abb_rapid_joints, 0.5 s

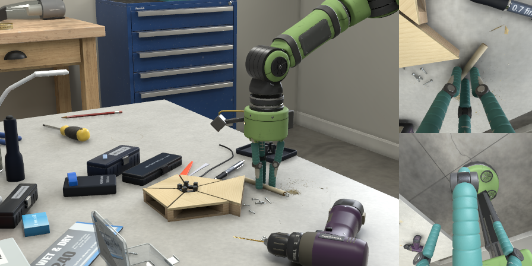R joints 106 29 -84 108 -73 99 -99, 408 -70 1075, 0 0 -100, 0 -100 0, 102. L joints 83 3 116 86 95 64 -21, 387 509 775, 0 0 -100, 95 -32 0, 16. Torso joints 716. Camera -507 1159 1192, 84 -47 -28, -50 -87 -1
T_ROB_R: MoveAbsJ [105.6,29.2,-83.7,107.7,-72.6,98.9,-99.4], vmax, fine, tool0;
T_ROB_R: g_MoveTo 101.9;
T_ROB_L: MoveAbsJ [83.3,3.5,115.9,85.6,95.5,64.0,-20.7], vmax, fine, tool0;
T_ROB_L: g_MoveTo 15.7;
Set_torso [716.4];

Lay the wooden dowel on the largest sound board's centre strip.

T_ROB_R: MoveAbsJ [105.6,29.3,-83.7,107.8,-72.6,98.8,-99.4], vmax, fine, tool0;
T_ROB_L: MoveAbsJ [86.7,2.9,114.2,88.4,93.1,65.6,-21.0], vmax, fine, tool0;
T_ROB_L: g_MoveTo 11.6;
